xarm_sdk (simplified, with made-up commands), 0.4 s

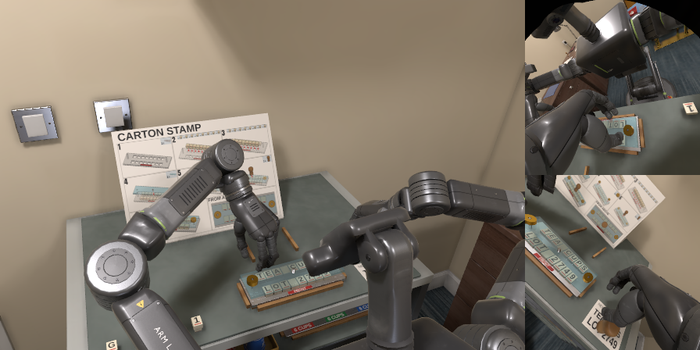R 422 -187 103, 1 0 -100, 98 22 2, 34, tips 15 22 125, 24 71 126, 6 71 126, -10 40 66, -22 39 60. L 447 82 119, -2 -1 -100, 90 43 -2, 33, tips 15 -23 124, 24 -71 126, 7 -71 126, -10 -41 65, -21 -39 59. Base. Camera -158 330 723, 78 -34 -52, -38 -93 4
right.set_servo_cartesian([422.3, -186.7, 102.7, 179.1, 0.0, 102.7])
right.set_gripper_position(300)
right.move_thumb(15.1, 22.3, 124.6)
right.move_index(24.2, 70.9, 125.8)
right.move_middle(6.4, 71.4, 125.6)
right.move_ring(-10.0, 40.2, 66.0)
right.move_little(-21.6, 38.9, 59.7)
left.set_servo_cartesian([446.7, 81.6, 119.0, -178.9, 0.0, 115.4])
left.set_gripper_position(296)
left.move_thumb(15.0, -22.6, 124.3)
left.move_index(23.7, -71.0, 125.8)
left.move_middle(6.5, -71.1, 125.6)
left.move_ring(-10.2, -40.7, 65.4)
left.move_little(-21.4, -39.5, 59.4)
base.move(0.0, 0.0, 0.0)

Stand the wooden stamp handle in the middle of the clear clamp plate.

right.set_servo_cartesian([413.7, -210.3, 104.1, 179.2, -0.2, 136.9])
right.set_gripper_position(298)
right.move_thumb(15.3, 22.4, 124.9)
right.move_index(24.2, 71.0, 125.8)
right.move_middle(6.3, 71.5, 125.6)
right.move_ring(-10.1, 39.9, 65.5)
right.move_little(-21.4, 38.8, 59.8)
left.set_servo_cartesian([447.2, 81.4, 118.9, -178.8, 0.1, 115.4])
left.move_thumb(15.2, -22.5, 124.3)
left.move_middle(6.5, -71.2, 125.6)
left.move_ring(-10.3, -40.8, 65.4)
left.move_little(-21.0, -39.5, 59.3)
